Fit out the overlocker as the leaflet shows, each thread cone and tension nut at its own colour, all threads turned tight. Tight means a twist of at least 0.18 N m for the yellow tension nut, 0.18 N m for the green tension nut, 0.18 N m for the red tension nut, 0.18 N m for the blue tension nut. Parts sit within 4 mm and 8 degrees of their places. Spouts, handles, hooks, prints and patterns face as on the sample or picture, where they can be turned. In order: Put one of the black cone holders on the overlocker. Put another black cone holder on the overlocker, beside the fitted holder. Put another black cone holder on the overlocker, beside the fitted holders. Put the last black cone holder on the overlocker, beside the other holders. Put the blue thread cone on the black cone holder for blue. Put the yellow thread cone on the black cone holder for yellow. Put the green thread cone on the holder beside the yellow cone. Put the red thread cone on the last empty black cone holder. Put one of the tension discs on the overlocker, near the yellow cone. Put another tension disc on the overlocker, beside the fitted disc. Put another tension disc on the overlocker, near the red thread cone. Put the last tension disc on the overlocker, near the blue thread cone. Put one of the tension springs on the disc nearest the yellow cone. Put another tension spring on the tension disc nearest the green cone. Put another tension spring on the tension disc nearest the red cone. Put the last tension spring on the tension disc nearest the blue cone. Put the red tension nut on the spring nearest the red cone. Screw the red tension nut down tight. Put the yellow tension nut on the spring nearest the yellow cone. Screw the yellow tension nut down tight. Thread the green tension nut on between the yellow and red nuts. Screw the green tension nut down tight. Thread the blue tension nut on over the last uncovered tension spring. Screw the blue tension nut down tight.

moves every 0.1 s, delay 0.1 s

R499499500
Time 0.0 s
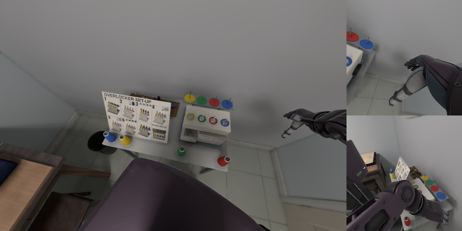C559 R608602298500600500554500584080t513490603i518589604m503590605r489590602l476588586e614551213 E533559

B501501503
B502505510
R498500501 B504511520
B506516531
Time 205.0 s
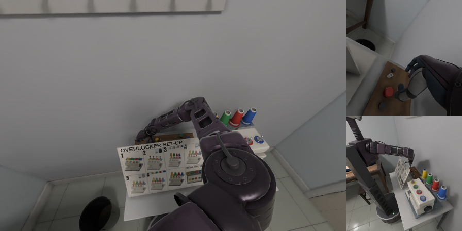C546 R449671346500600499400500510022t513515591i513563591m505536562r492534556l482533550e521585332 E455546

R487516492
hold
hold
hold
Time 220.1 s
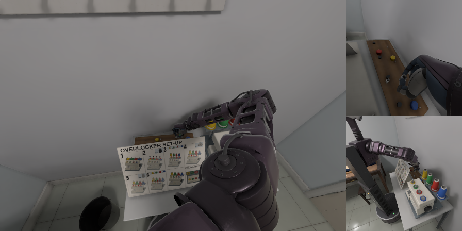C546 R510654351484596476435508576003t514526590i516547592m505537556r492535550l482534545e575561319 E455546

R551475481502506501500
R551475479501506501500
R551475479501507501500
R551476480501507501500
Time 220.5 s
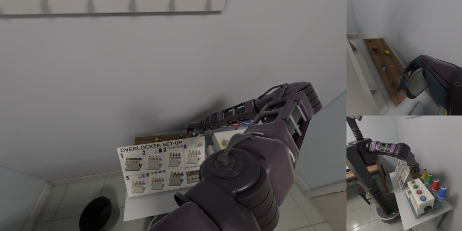C546 R530644345481596480442505581003t514526590i516547592m505537556r492535550l482534545e586548307 E455546

R550476482502507501500
R551475483502507501500
R551474485502508501500
R551473488501509501500
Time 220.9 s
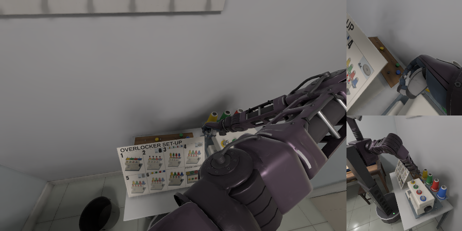C546 R552633338477596485451502587003t514526590i516547592m505537556r492535550l482534545e589533297 E455546

R552474491501510501500
R554476494501511501500
R556480495501511500500
R557485496501511500500
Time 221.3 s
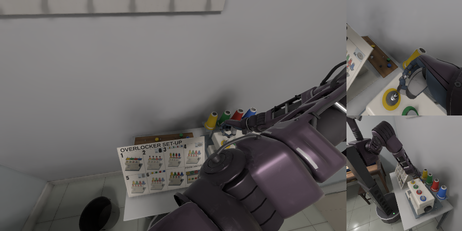C546 R570625336474596490462500592003t514526590i516547592m505537556r492535550l482534545e587523292 E455546

R558492495501510500500
R557499494502509500500
R551504494502507500500
R539508495501505500500
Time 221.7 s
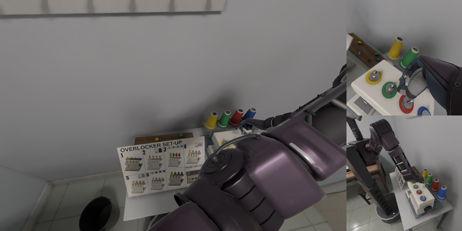C546 R592622334472596495474498596003t514526590i516547592m505537556r492535550l482534545e589525291 E455546

R524508497500503500500t501502500
R510505499
hold
hold
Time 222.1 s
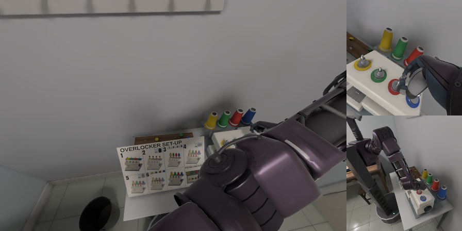C546 R601625333472596496477497597003t515526590i516547591m505537556r492535550l482534545e590530292 E455546

hold
hold
hold
R498500501
hold
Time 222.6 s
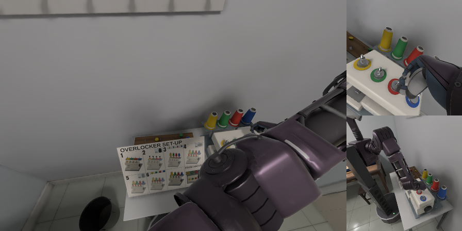C546 R601625333472596496477497597004t515526591i516547591m505537556r492535550l482534545e590530292 E455546

hold
hold
R498501501
R498503502
R498507502501500499500
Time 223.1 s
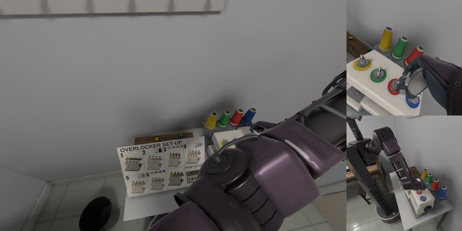C546 R601626334472596496477497597004t515526591i516547591m505537556r492535550l482534545e590530293 E455546

R498511501
R497517500
R498521500
R498518500
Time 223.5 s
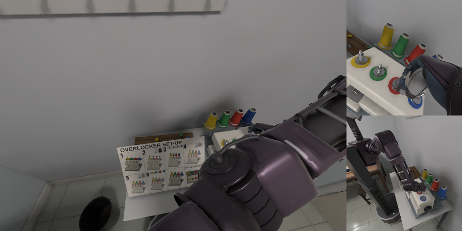C546 R601633334473596497477496597003t515526591i516547591m505537556r492535550l482534545e591535294 E455546

R499513500
R498506500
hold
hold
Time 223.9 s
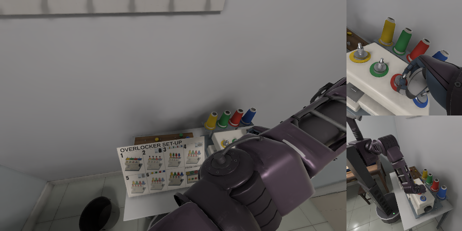C546 R601635334473596497477497597003t515526591i516547591m505537556r492535550l482534545e591538295 E455546

hold
Ri500497499
R499499500500499500500t500501500i500499500
R499499500500498500500t500499500i500501500
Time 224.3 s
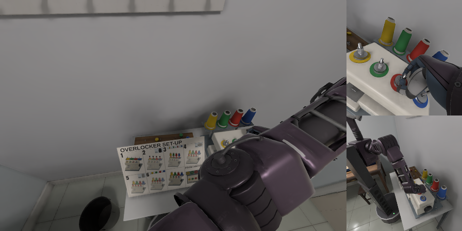C546 R601635334473596497477497597004t515526591i515547592m505537556r492535550l482534545e591538295 E455546

Rt500496500i500503500
R498500500500498500500t500494501i500505500
R498499500t498486500i498516499m500500503r500499502l500500501
R497492500499501500500t498492500m500500504r500498503l500500502
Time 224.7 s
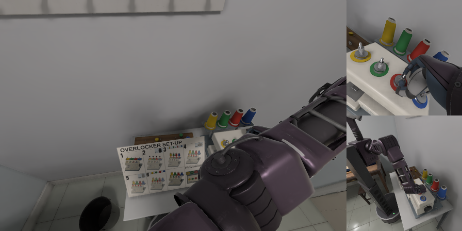C546 R601635334473596496475496597014t515519591i515554592m505537556r492535550l482534545e591538295 E455546

R494483501499504499500t499496499i499510499m500500505r500498503l500500503
R488475502499506498500i499503500r500499503
R481472503500506497500m500500502
R468471506499507496500m500500501l500500501e494465482
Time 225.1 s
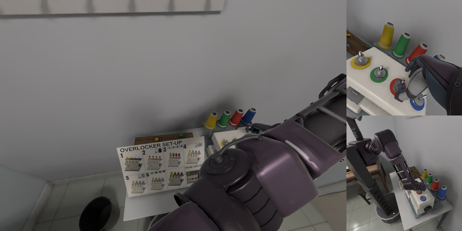C546 R598627335475597497481498598023t514515591i513564591m505537561r492533554l482534548e590529292 E455546

R455474509497507494500m500500501r500501502l501499502
R443483510495505492500
R439495509493502491500
R439507508492499492500
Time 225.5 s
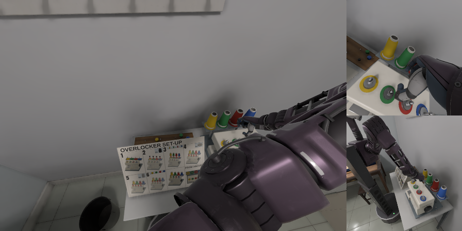C546 R579621338484598493488505599023t514515590i513564591m505537562r492534555l482533550e589520284 E455546

R441516506491497492500e523545490
R442523507492497492500
R444527508494499491500
R446530510496504491500
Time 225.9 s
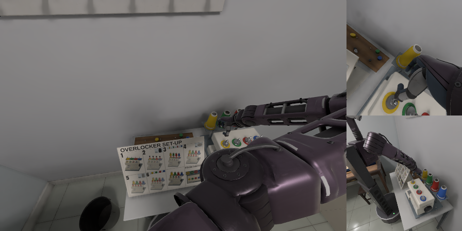C546 R555630341495598482486517598023t514515590i513564591m505537562r492534556l482533550e596538285 E455546

R447532512498509490500
R450533514500513490500
R450533516502515491500
R452533518503516491500
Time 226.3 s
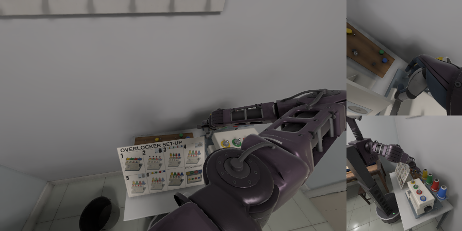C546 R539641346503598482502518598023t514515590i513564591m505537562r492534556l482533550e587554306 E455546

R452534519503515491500
R452535518502514491500
R451535515501513492500
R450536510500512492500
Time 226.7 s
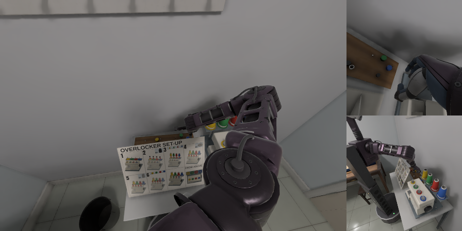C546 R522654353511598483522514596023t514515590i513564591m505537562r492534556l482533550e564565326 E455546

R450537504499511492500
R451538496498510493500
R455537490498509494500e435529509
R465533487498507495500e446523503
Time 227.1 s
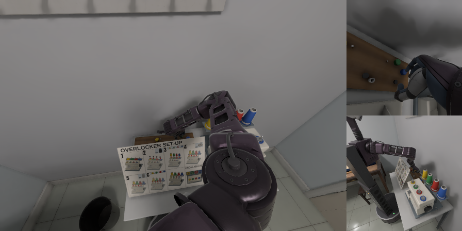C546 R504668352517596479537514592023t514515590i513564591m505537562r492534556l482533550e539577334 E455546

R476525489498505497500e459515500
R488514493e478508499
hold
R499500499500500500500
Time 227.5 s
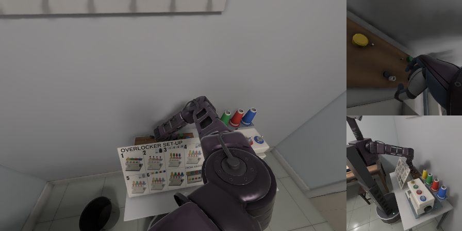C546 R498675350519595476541514590023t514515590i513564591m505537562r492534556l482533550e528581334 E455546

hold
hold
R501507498t500505500i500495500
R502515497
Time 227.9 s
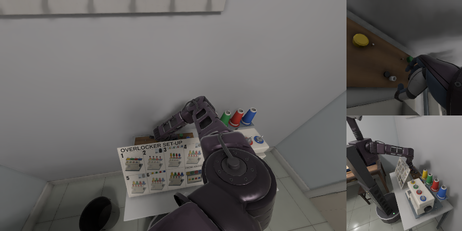C546 R498676350519595476542514590022t514515590i514563591m505537562r492534556l482533550e527582333 E455546

R502521497
R501520498t500503500i500495500
R500518498501500500500i500495500
R500514499i501495500
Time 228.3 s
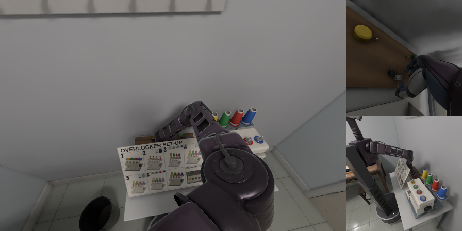C546 R499684349519595476542514590013t514521591i514556592m505537562r492534556l482533550e525587331 E455546

R500508499t501502500i501495500
Rt501503500i501495500
Rt500504500i500495500
Rt500504500i500495500
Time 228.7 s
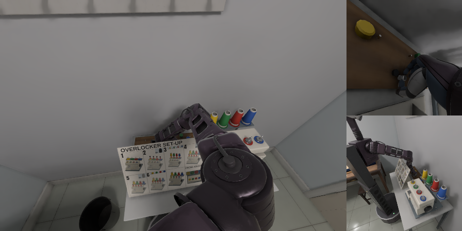C546 R499686349519595476542514590008t515523591i515551592m505537562r492534556l482533550e524589331 E455546

Rt500504500i500495500
Ri500495500
Rt500500499i500498499
Rt500501498i500498497m500500498r500500498l500500498
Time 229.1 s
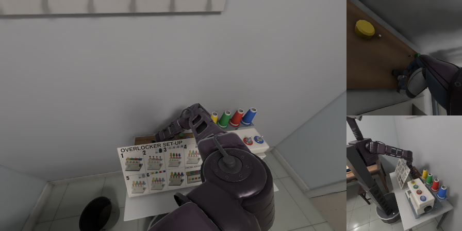C546 R499686349519595476542514590005t514525591i515548592m505537562r492534556l482533550e524589331 E455546

Rt501503498i501496497m500500497
Rt501505499r500500497l500500498
Rm500500497l500500498
R500500498m500500497r500500498l500500498
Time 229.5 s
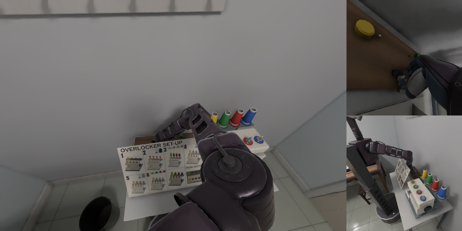C546 R499686349519595476542514590003t515526590i516548592m505537559r492534553l482533548e524589331 E455546

Rr500500498
Rm500500498l500501498
Rr500501498
hold
hold
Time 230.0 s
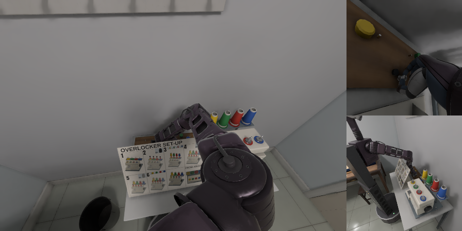C546 R499686349519595476542514590004t515526591i515548592m505537556r492534550l482534545e524589331 E455546

R504489500
R509477500500501500500
R518463502
R527456504500501500500e537466509
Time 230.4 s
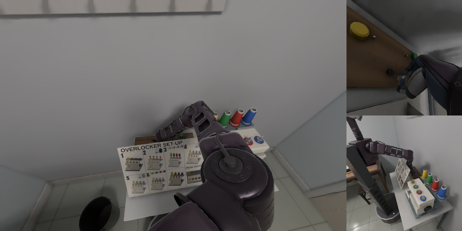C546 R502679349519595476542514590003t515526591i515548592m505537556r492535550l482534545e530584333 E455546

R535452504498500500500
R538452502496498501500
R540454498495497501500
R541456495495496502500
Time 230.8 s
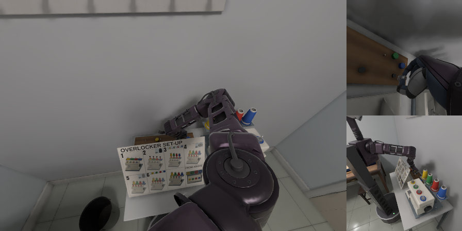C546 R516661350518595473540518590003t515526591i515548592m505537556r492535550l482534545e549570333 E455546

R544459492496498501500
R546463490
R549466488499502499500
R550469486501503499500
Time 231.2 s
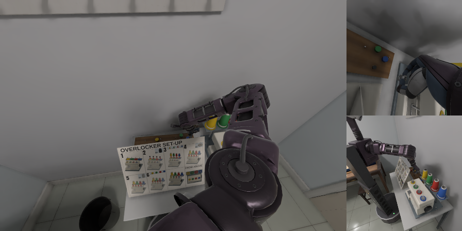C546 R533646347517594470539521590003t515526591i515548592m505537556r492535550l482534545e570561323 E455546

R550470485502504499500
R551472485503505499500
R552473485503505498500
R553474486504506497500e530472456
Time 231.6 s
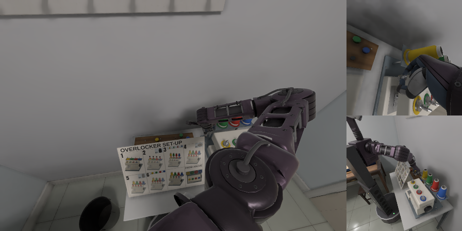C546 R552636342517595472544518588003t515526591i515548592m505537556r492535550l482534545e587555306 E455546

R553474486504506497500e521461461
R553474487504507497500e514454464
R552474487504507497500e511460462
R553476488505507497500
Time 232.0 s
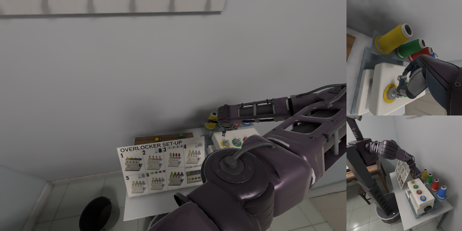C546 R573626337518595476552511585003t515526591i515548592m505537556r492535550l482534545e594540291 E455546

R554478490506508496500
R556481493506509496500
R554491500505509496500
R552501506504509496500
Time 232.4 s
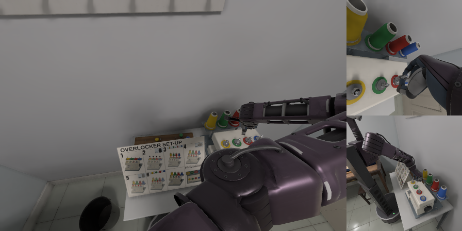C546 R594619335520596481561503579003t515526591i515548592m505537556r492535550l482534545e596532278 E455546

R552509506503509496500
R552511501503508497500
R545512496502506498500
R533510494502504499500
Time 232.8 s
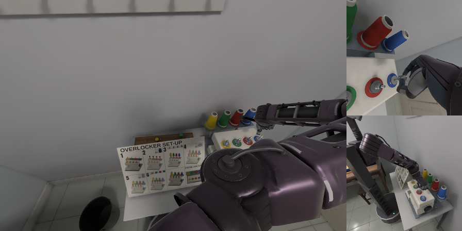C546 R614623335521596482569498572003t515526591i515548592m505537556r492535550l482534545e597534277 E455546

R516507496501502499500
R505502499
hold
hold
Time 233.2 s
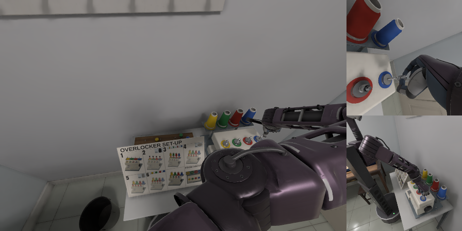C546 R618625335521596483570497571003t515526591i515548592m505537556r492535550l482534545e597535277 E455546

hold
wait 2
R497500501
hold
hold
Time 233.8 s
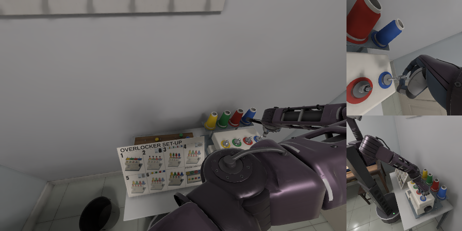C546 R618625335521596483570497571003t515526591i515548592m505537556r492535550l482534545e597536277 E455546

hold
R499501500
R499503500
R499507500
R498511500
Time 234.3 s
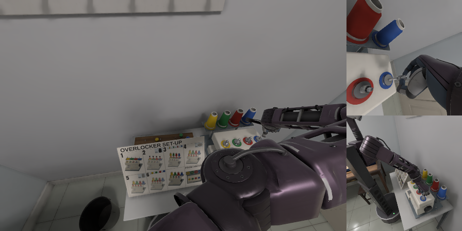C546 R618626335521596483571497571003t515526591i515548592m505537556r492535550l482534545e597536278 E455546

R498517500e502516507
R498521500
R499519500
R499513500
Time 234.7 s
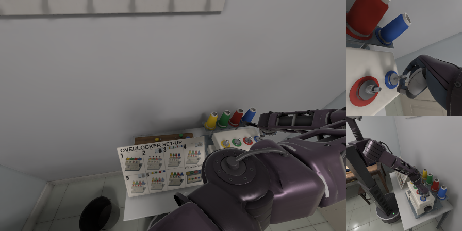C546 R618634335521596483570497571003t515526591i515548592m505537556r492535550l482534545e598542280 E455546

hold
hold
hold
Rt500502499i501497499
